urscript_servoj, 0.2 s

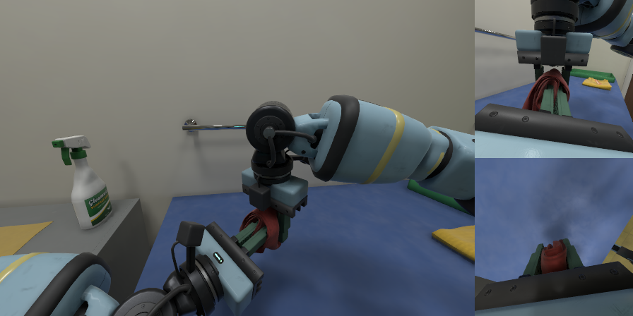R joints 149 27 -88 94 -76 104 125, 534 -123 134, 6 -10 -99, -83 -56 1, 36. L joints 137 26 -105 125 -24 -47 -74, 514 -99 158, 56 -82 12, -80 -57 -17, 4. Torso joints 213. Base. Head -8 18. Camera 266 -13 374, 94 -13 -31, -14 -99 0
servoj([2.6069, 0.4639, -1.5422, 1.6448, -1.3241, 1.8094, 2.1757]) # right
rq_move(171) # right
servoj([2.3824, 0.4519, -1.8296, 2.1790, -0.4115, -0.8162, -1.2983]) # left
rq_move(246) # left
set_torso([0.213])
set_base([0.000, 0.000, 0.0000])
set_head([-0.1398, 0.3146])

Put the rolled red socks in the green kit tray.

rq_move(178) # right
rq_move(255) # left
